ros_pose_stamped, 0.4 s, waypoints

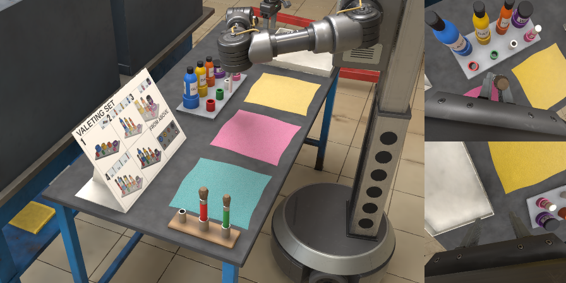R 393 -332 192, 0 0 -100, 35 94 0, 59. L 490 58 177, 25 -33 -91, -80 -60 0, 13. Base. Camera 217 1698 1110, 16 -78 -60, -98 -21 0
right_pose: {position: {x: 0.3927, y: -0.3316, z: 0.1922}, orientation: {x: 0.176, y: 0.984, z: 0.001, w: 0.001}}
right_gripper: {position: 0.0588}
left_pose: {position: {x: 0.4896, y: 0.0579, z: 0.1765}, orientation: {x: 0.873, y: -0.438, z: 0.191, w: 0.096}}
left_gripper: {position: 0.0134}
base: {forward: 0.0000, left: 0.0000, turn_left: 0.000}

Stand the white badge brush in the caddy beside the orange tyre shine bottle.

right_pose: {position: {x: 0.3925, y: -0.3312, z: 0.1924}, orientation: {x: 0.176, y: 0.984, z: 0.001, w: 0.001}}
left_pose: {position: {x: 0.5248, y: -0.0814, z: 0.1662}, orientation: {x: 0.869, y: -0.445, z: 0.192, w: 0.101}}
left_gripper: {position: 0.0095}
